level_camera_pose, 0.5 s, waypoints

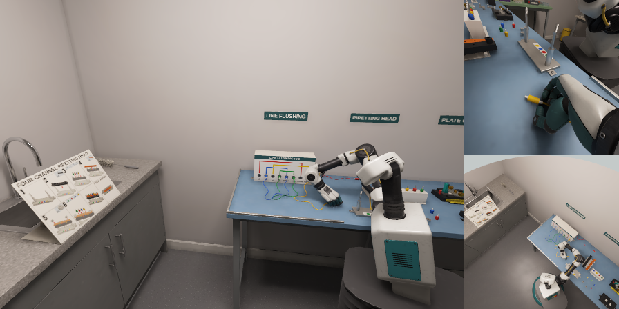R 598 750 1206, 39 89 25, 54 0 -84, 10, tips 18 29 106, 18 64 108, 6 43 74, -10 40 66, -21 39 60. Base. Camera 746, 0 34 94, 100 0 0
R650688551539589525554500416010t500500500i500500500m500500500r500500500l500500500 B500500500

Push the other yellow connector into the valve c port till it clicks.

R650688552538589525554500416002t499505501i500493500
